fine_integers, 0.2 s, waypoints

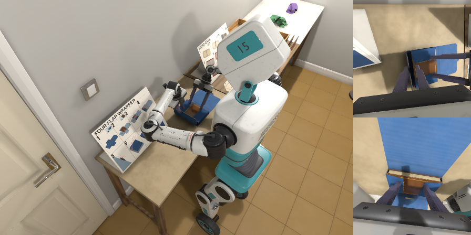R 441 -146 43, -6 59 -80, -99 -11 0, 80. L 463 -25 89, 2 -29 -96, 8 -95 29, 25. Base. Camera -185 724 1207, 43 -47 -77, -74 -67 0
44108,-14597,4330,-19630,17649,6454,7964,46282,-2493,8872,28415,1194,140,2475,0,0,0

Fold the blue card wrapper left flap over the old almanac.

44038,-14670,3738,-19733,17684,6424,7973,46630,-6053,7795,28524,1197,157,2457,-11,6,1
